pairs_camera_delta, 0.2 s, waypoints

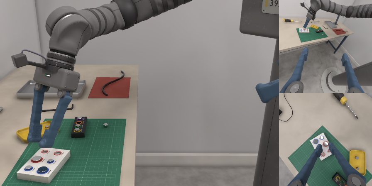R -218 101 685, -25 97 0, -82 -21 54, 24. L 253 -27 574, -67 27 69, 59 -38 71, 124. Camera 409, 0 -93 -37

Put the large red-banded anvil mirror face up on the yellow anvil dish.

R: position x=-4 y=+7 z=-3 rotation rx=+4.0 ry=+0.9 rz=-2.3
